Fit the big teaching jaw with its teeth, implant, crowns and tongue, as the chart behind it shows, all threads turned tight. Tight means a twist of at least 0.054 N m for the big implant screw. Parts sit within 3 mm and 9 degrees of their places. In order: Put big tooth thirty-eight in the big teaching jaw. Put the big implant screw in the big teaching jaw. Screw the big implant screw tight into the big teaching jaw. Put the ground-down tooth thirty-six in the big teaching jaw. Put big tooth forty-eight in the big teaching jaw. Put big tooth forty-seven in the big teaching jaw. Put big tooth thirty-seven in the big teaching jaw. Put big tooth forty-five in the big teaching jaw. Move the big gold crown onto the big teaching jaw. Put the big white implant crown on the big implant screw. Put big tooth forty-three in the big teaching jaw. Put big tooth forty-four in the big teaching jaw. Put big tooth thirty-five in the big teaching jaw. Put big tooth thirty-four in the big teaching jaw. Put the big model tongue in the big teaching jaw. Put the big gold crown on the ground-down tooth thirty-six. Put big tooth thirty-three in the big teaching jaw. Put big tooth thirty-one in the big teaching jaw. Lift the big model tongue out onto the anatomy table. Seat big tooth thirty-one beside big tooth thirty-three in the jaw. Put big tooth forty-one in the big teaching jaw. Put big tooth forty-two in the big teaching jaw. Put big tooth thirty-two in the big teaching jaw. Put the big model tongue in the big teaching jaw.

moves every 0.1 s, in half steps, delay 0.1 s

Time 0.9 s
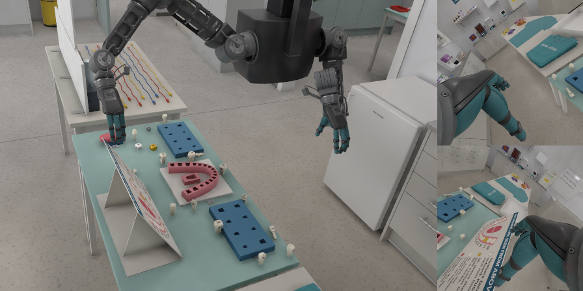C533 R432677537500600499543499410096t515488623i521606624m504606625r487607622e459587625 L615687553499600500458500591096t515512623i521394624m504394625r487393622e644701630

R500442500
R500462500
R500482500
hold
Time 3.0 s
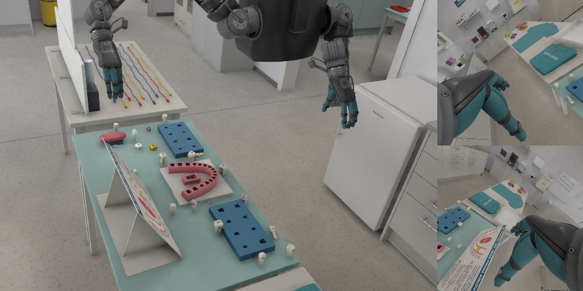C533 R432640537501600499543499410096t515488623i521606624m504606625r487607622e462557626 L615659553499600500458500591096t515512623i521394624m504394625r487393622e644674629

R500458500e500458500 L500458500e500458500
R500460500e500458500 L500460500e500458500
R500458500e500458500 L500458500e500458500
R500456500e500458500 L500458500e500458500
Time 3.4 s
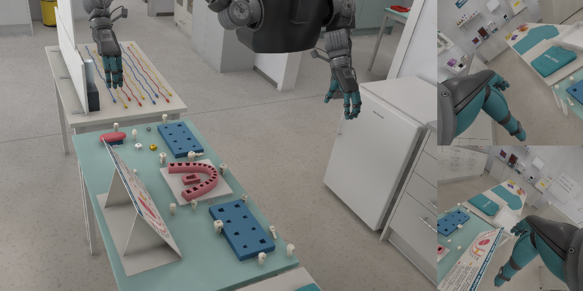C533 R432632537501600499543499410096t515488623i521606624m504606625r487607622e462550626 L615651553499600500458500591096t515512623i521394624m504394625r487393622e644667629

R500458500e500458500 L500460500e500458500
R500460500e500460500 L500460500e501460502
R500458500e500458500 L500458500e500458500
R500460500e500458500 L500458500e500458500
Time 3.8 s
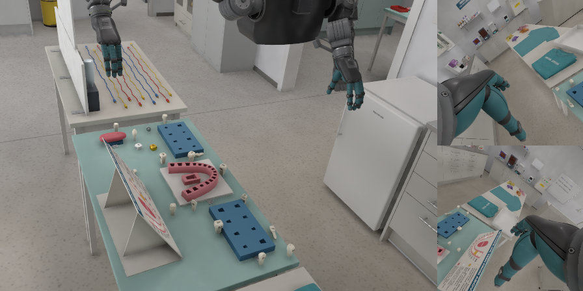C533 R432623537501600499543499410096t515488623i521606624m504606625r487607622e462541626 L615643553499600500458500591096t515512623i521394624m504394625r487393622e644658629

R500458500e500458500 L500456500e500458500
R500458500e500458500 L500458500e500458500
R500458500e500458500 L500458500e500458500
R500462500e500460500 L500462500e501460502
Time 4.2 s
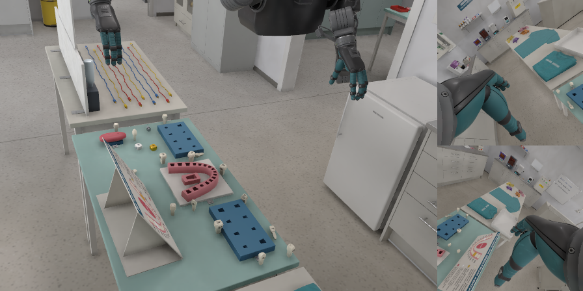C533 R432613537501600499543499410096t515488623i521606624m504606625r487607622e462530626 L615632553499600500458500591096t515512623i521394624m504394625r487393622e644647629

R500468500e497462499 L500468500e501464506
R500476500e496470500 L500478500e502470508
R500486500e497482499 L500488500e503482505
hold
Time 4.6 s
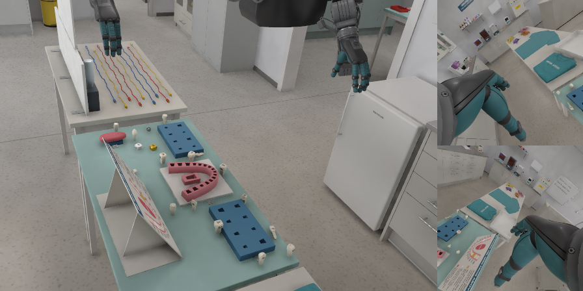C533 R432608537501600499543499410096t515488623i521606624m504606625r487607622e462524626 L615627553499600500458500591096t515512623i521394624m504394625r487393622e644641630

hold
hold
R500498500 B500499496
B500498488
B500497478
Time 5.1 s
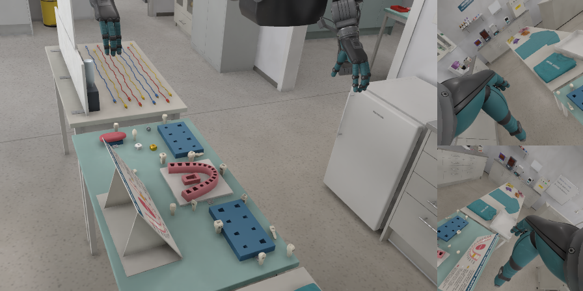C533 R431608538501600499542499409096t515488623i521606624m504606625r487607622e461524628 L614627553499600500458500591096t515512623i521394624m504394625r487393622e644641629

B500496469
B500495460
B500494452
B501492444
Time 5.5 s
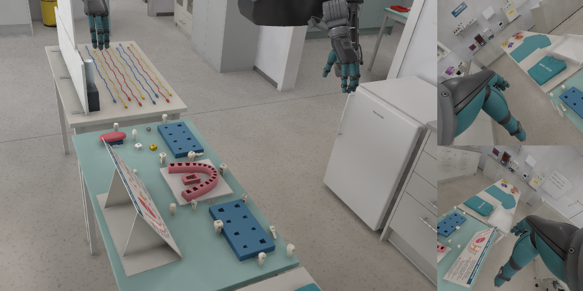C533 R417608552500600499533499406096t515488623i521606624m504606625r487607622e456524640 L601627549499600500468500595096t515512623i521394624m504394625r487393622e638641621

B502491437
B502490431
B502489426
B503489422
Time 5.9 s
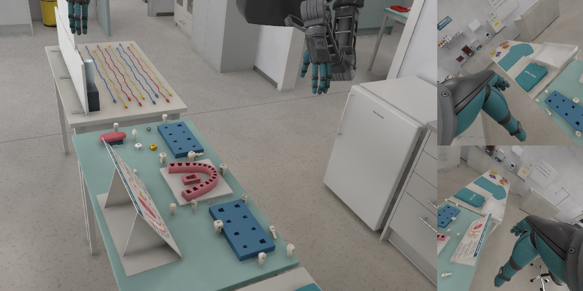C533 R399608577500600499517499402096t515488623i521606624m504606625r487607622e452524656 L580627544499600500483500599096t515512623i521394624m504394625r487393622e629641610

B504489419
B504489418
B505489417
B506489417
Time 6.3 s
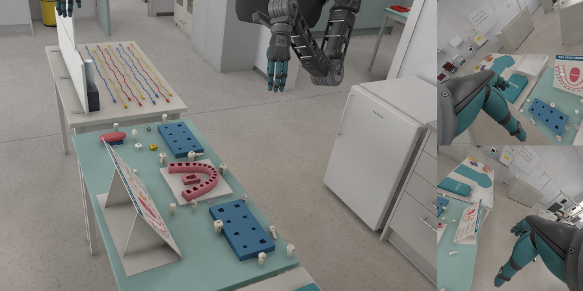C533 R378608624500600499491499400096t515488623i521606624m504606625r487607622e450524689 L544627544499600500510500599096t515512623i521394624m504394625r487393622e606641593

B507490418
B507491421
B506491425
B506492430
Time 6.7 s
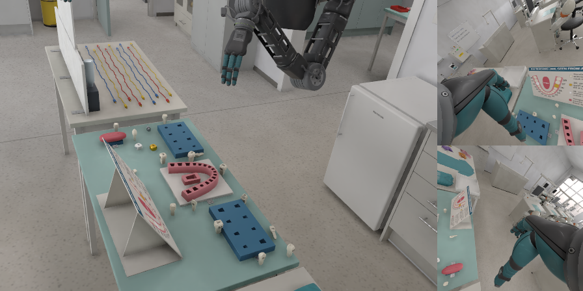C533 R371608667500600499467499406096t515488623i521606624m504606625r487607622e457524713 L514627550500600500533500594096t515512623i521394624m504394625r487393622e586641583

B507494435
B506495441
B505496449
B505497457
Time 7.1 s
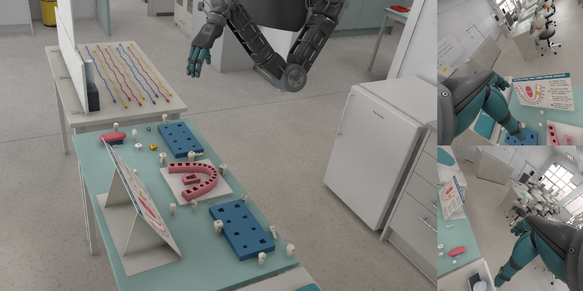C533 R374608701500600499450499413096t515488623i521606624m504606625r487607622e465524729 L492627560500600501550500586096t515512623i521394624m504394625r487393622e570641579

B504497466
B503498475
B502499484
hold
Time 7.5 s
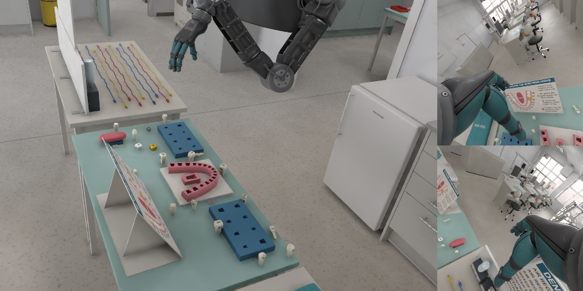C533 R377608716500600499443499418096t515488623i521606624m504606625r487607622e470524734 L482627565499600501558500582096t515512623i521394624m504394625r487393622e563641577

hold
hold
hold
hold
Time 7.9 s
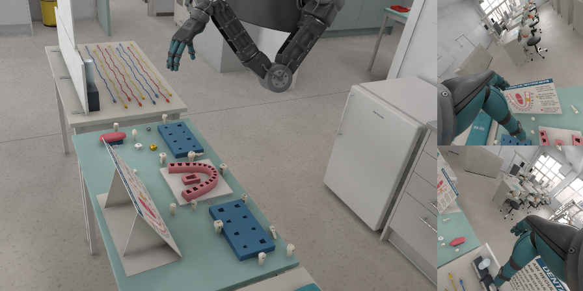C533 R378608718500600499442499419096t515488623i521606624m504606625r487607622e470524735 L481627566499600501559500581096t515512623i521394624m504394625r487393622e562641577

hold
L500504500
Re502504499 L500508500e500508500
Re504508498 L500512500e499512498
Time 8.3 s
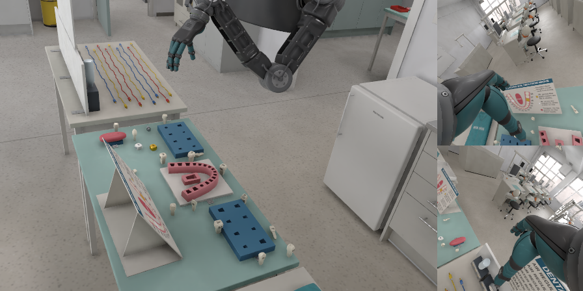C533 R378608718500600499442499419096t515488623i521606624m504606625r487607622e470524735 L481628566499600501559500581096t515512623i521394624m504394625r487393622e563641577

R500498500e504510496 L500514500e497516499
Re504512496 L500516500e498518501
Re506514495 L500522500e498522501
Re506516495 L500526500e500526500
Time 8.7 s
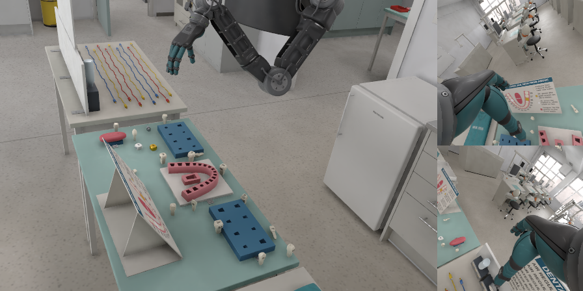C533 R378608718500600499442499419096t515488623i521606624m504606625r487607622e472526734 L481632566499600501559500581096t515512623i521394624m504394625r487393622e562645577

Re508520494 L500528500e500528500
Re508522494 L500530500e500532500
Re507524492 L500534500e499534498
Re506526490 L500536500e499538498
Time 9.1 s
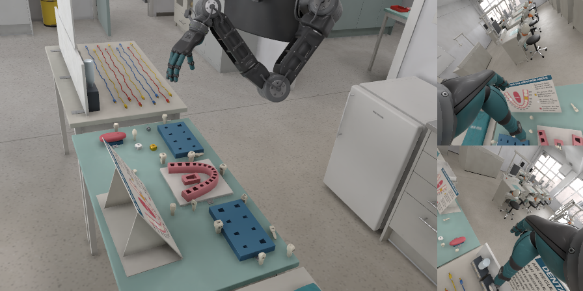C533 R378608718500600499442499419096t515488623i521606624m504606625r487607622e473530733 L481637566499600501559500581096t515512623i521394624m504394625r487393622e562650577

R500498500e508528489 L500538500e500540500
Re509534495 L500540500e498542501
Re512542505 L500544500e500544500
Re513550513 L500546500e500544500
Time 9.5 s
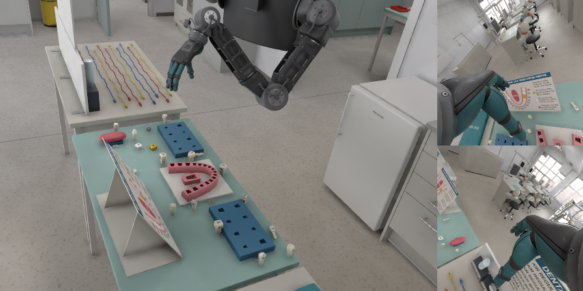C533 R378608718500600499442499419096t515488623i521606624m504606625r487607622e474536731 L481646566499600501559500581096t515512623i521394624m504394625r487393622e562659577

Re513552516 L500546500e500544500
Re510552515 L500546500e503544501
Re507550510 L500546500e503544501
Re504548507 L500546500e503544501
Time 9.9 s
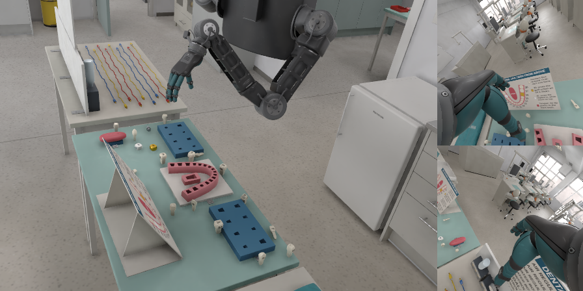C533 R378607718500600499442499419096t515488623i521606624m504606625r487607622e477547734 L481656566499600501559500581096t515512623i521394624m504394625r487393622e563668577

Re503546505 L500546500e503544501
Re501542502 L500546500e503544501
Re499540498 L500544500e500544500
R499500498e498540496 L500542500e500544500
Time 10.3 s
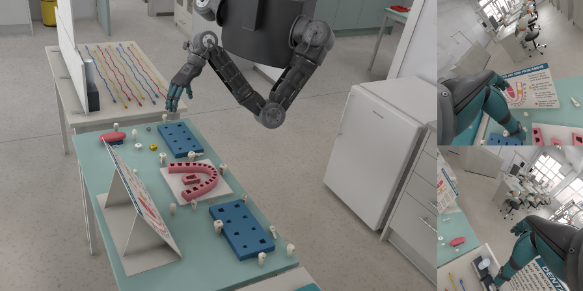C533 R378607718500600499442499418096t515488623i521606624m504606625r487607622e478558735 L481667566499600501559500581096t515512623i521394624m504394625r487393622e563680577

Re498540496 L500542500e500542500
Re497538495 L500540500e500542500
Re496538493 L500540500e497540499
Re496538493 L500536500e497540499
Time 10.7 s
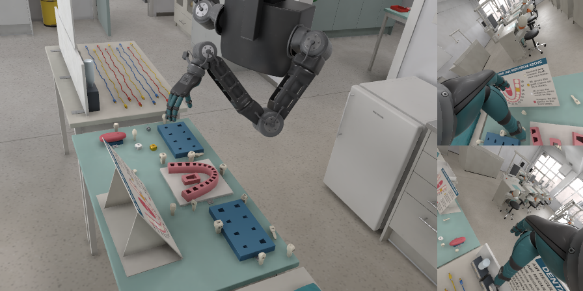C533 R378607718500600499442499418096t515488623i521606624m504606625r487607622e478567734 L481676566499600501559500581096t515512623i521394624m504394625r487393622e563689577

Re495536491 L500534500e495538498
R500502500e495532491 L500530500e495534498
Re494526492 L500528500e497530499
Re495520494 L500524500e500524500
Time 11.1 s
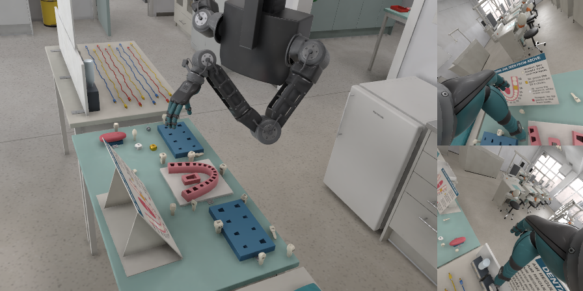C533 R378608718500600499442499418096t515488623i521606624m504606625r487607622e477572733 L481682566499600501559500581096t515512623i521394624m504394625r487393622e562695577

Re496518496 L500522500e500522500
L500518500e500518500
L500516500e500514500
L500510500e500510500
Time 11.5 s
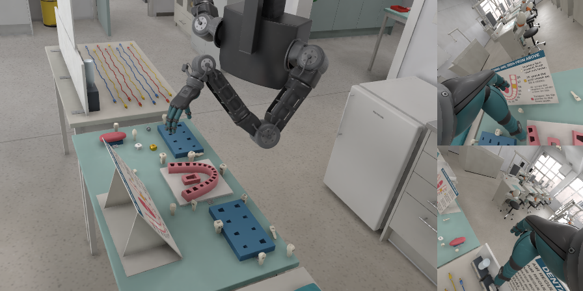C533 R378608718500600499442499418096t515488623i521606624m504606625r487607622e476577731 L481686566499600501559500581096t515512623i521394624m504394625r487393622e562700577

L500508500
hold
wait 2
Lm500502500
Li498500500m500519499r500511501
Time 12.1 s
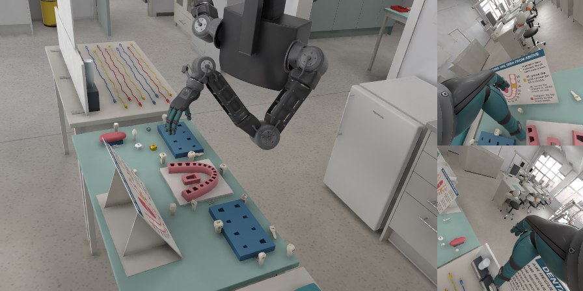C533 R378608718500600499442499418096t515488623i521606624m504606625r487607622e476577731 L481687566499600501559500581096t515512623i521394624m504394625r487393622e562701577

Li496500500m500544485r500542494
Li495500500m502555462r502563467
Lm502541456r503550448
Li498500500m502517469r503523456
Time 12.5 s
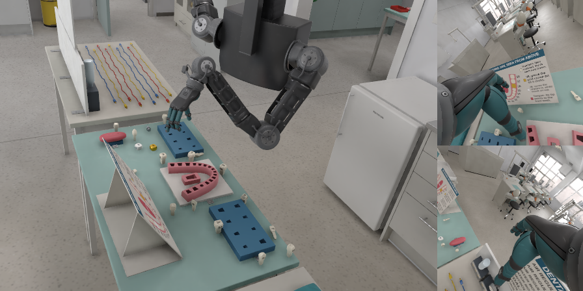C533 R378608718500600499442499418096t515488623i521606624m504606625r487607622e476577731 L481687566499600501559500581081t515512623i517394624m504439609r488438613e562701577

Lr501504479
Lm500501494r500500492
Lm500500496
Rm500498500
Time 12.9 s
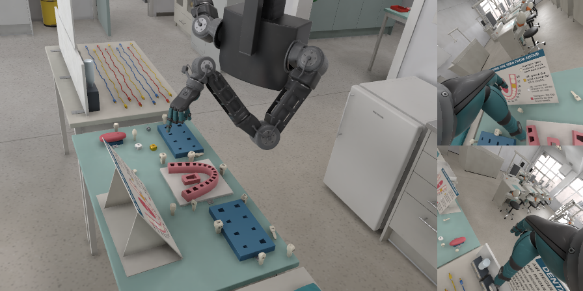C533 R378608718500600499442499418096t515488623i521606624m504606625r487607622e476577731 L481687566499600501559500581072t515512623i515395624m506456577r490461569e562701577

Ri498500500m500481499r500489501
Ri496500500m500456485r500458494
Ri495500500m502445462r502437467
Rm502459456r503450448
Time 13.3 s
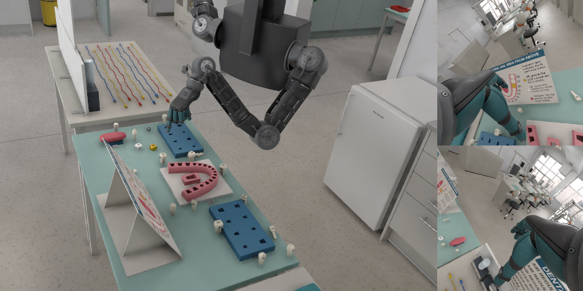C533 R378608718500600499442499418091t515488623i519606624m504583622r487590622e476577731 L481687566499600501559500581072t515512623i515394624m506456575r490460567e562701577

Ri498500500m502483469r502478458
Rr501496480
Rm500499494r500499493
Rt500501500i500499500m500500496r500500494 Lt500499500i500501500
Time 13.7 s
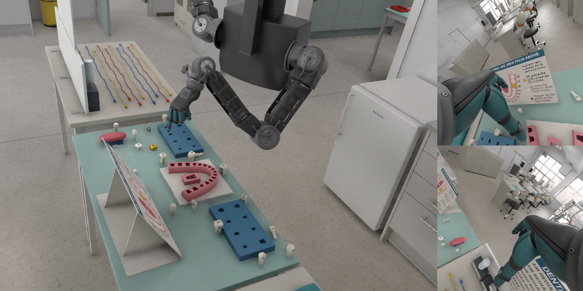C533 R378608718500600499442499418072t515488623i516605624m506544578r490540572e476577731 L481687566499600501559500581072t515512623i515394624m506456575r490460567e562701577

R502506495t500512501i500489501r500501496 L507504496500504500500t500488501i500511501e512502487
R507514487500496500500t500514501i500488501e510506511 L521510487500508500500t500488501i500512501e531504469
R519534470500490500500t500515501i500485501e517516525 L543524474500518500500t500485501i500515501e568506443
R532556452499484498500t500513500i500486500e524532544 L568538461500528500500t500487500i500514500e611504422
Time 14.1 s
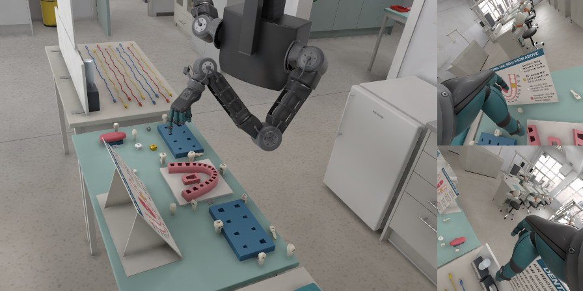C533 R378609717500600499443499418057t515498624i516595625m506544575r490540566e476578732 L483688565499600500561500579058t515503624i516404625m506456575r490460567e565701574

R542572436499480498500t500513500i500487500e525552559 L591552450500536500500t500487500i500513500e647506428
R548580426500478500500t500503500i500499500e516574568 L605558442500542500500t500497500i500502500e671508456
R549586419500474500500t500511499i500491499m500500498r500500499e505590567 L611562440502546499500t500489500i500509500m500500498r500500498
R552590416500472500500t500503500i500495500m500500499r500500499e492600560 L611562440500548500500t500497500i500505500m500500499r500500499
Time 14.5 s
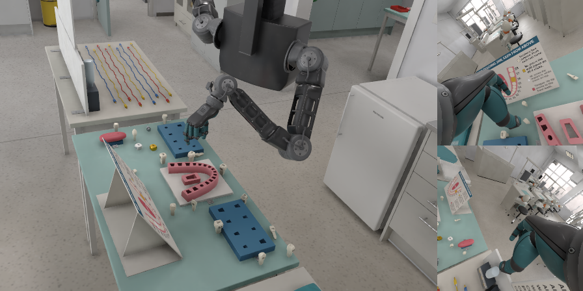C533 R387623704500600499455500411036t515512624i516581625m506544575r490540566e481588743 L500698555499600500579501562037t515489624i515419625m506456575r490460567e594703561

R552590413500472500500t500503500r500500501e488584542 L608562439500546500500t500497500
R552588418499474498500t500505500i500494500r500500501e491552522 L604558441500544500500t500497500i500505500m500500501
R548586422499476498500t501516497i501484497m500500498r500500498e491528509 L603558442501544502500t501485498i501515498m500500498r500499498
R548584422500474500500t500505500i500496500m500500501r500500499 L606560440501544502500t499500500i499500500m500500501r500500501e623432512
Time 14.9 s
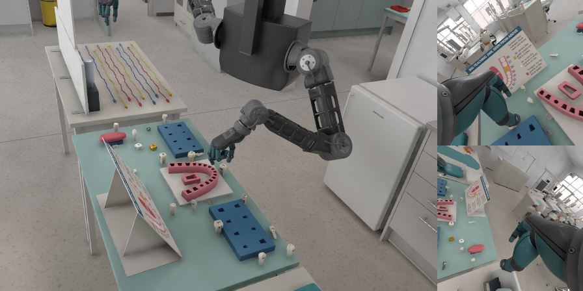C533 R398642687500600500473500404028t515517624i515575625m506544573r490540566e479605752 L523711542500600500595501532029t515485625i516425625m506456574r490460565e630696561

R551586418500474500500t499495501i499507501 L604558441500542500500t499503500i499494500r500500501e598434513
R553590415499474498500r500500501 L594552446500540500500e570442510
R552590418497474499500r500500501 L571542460500532500500t500502500
R550588421498474501500t500498500 L549528473500520500500
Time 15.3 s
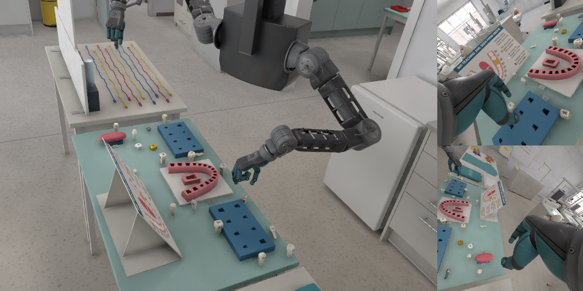C533 R409660669501600500492500400026t515519625i515575625m506544574r490540565e475608752 L544723530499600500600501501028t515483624i515424625m506456574r490460566e651683564

R548584422500474500500 L527516486500512500500
R550584421500474500500
R552586420500474500500
R552590418500474500500
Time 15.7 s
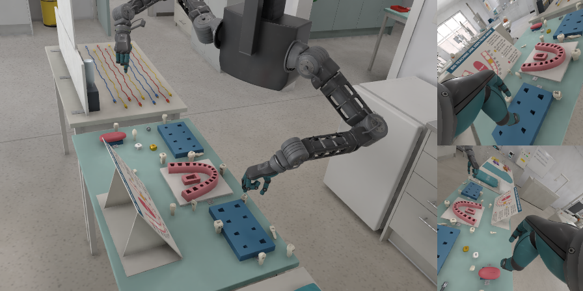C533 R420679653501600500511500401028t515517625i515577626m506544574r490540566e463610748 L551727527498600500600502490028t515483624i515423625m506456574r490460566e655679564

R552590416500474500500
R552586418498474501500
R549580424498476501500
R544572433500478500500
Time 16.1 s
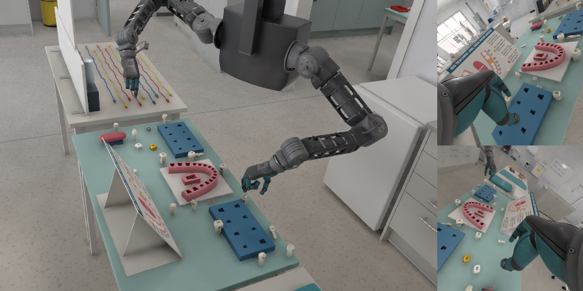C533 R431698635501600500530500405028t515517625i515577626m506544574r490540566e445618737 L551727527498600500600502491028t515483624i515423625m506456574r490460566e654679564

R532556448500484500500
R521536467498490501500
R510518484498494501500
R504506494
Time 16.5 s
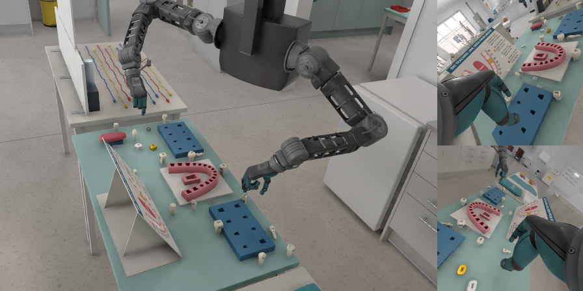C533 R438710624501600500541499409028t515517625i515577626m506544574r490540566e435630728 L551727527498600500600502491028t515483624i515423625m506456574r490460566e654679564

hold
hold
R500500500500498500500
R504506498500492500500t500498500i500502500
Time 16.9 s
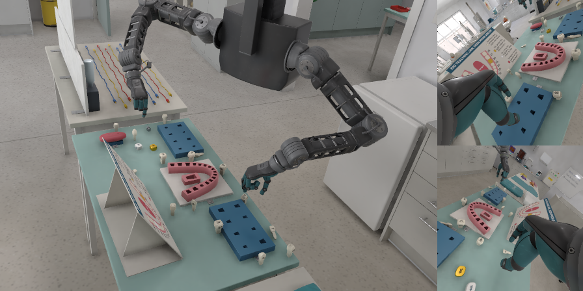C533 R439711623501600499543499410028t515517625i515577626m506544574r490540566e434631727 L551727527498600500600502491028t515483624i515423625m506456574r490460566e654680564

R509512495500482500500
R521524492500466500500
R527536486500450500500
R536546482500436500500
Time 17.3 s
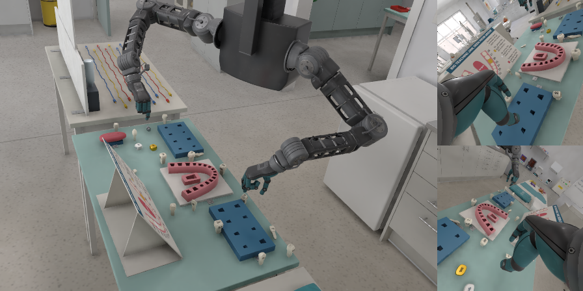C533 R442714622501600499559499419031t514515625i515578626m506544574r490540566e432635725 L551727527498600500600502491028t515483624i515423625m506456574r490460566e654680564

R541552479501424502500
R543556478501420502500
R543556478500420500500 L502500499
R543556478500420500500e487572412
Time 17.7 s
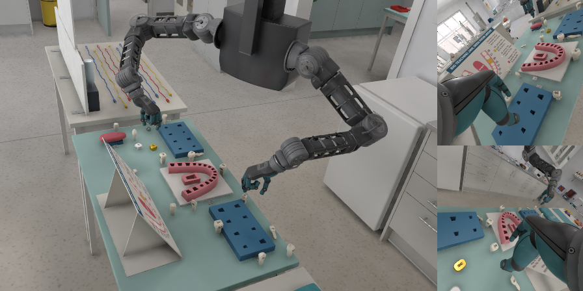C533 R450726618500600500592500462031t514515625i515579626m506544574r490540566e427651712 L551727527498600500600502491028t515483624i515423625m506456574r490460566e654680564

R544556480501420502500
R543556478501420502500
R541554479500420500500
R537548481500430500500
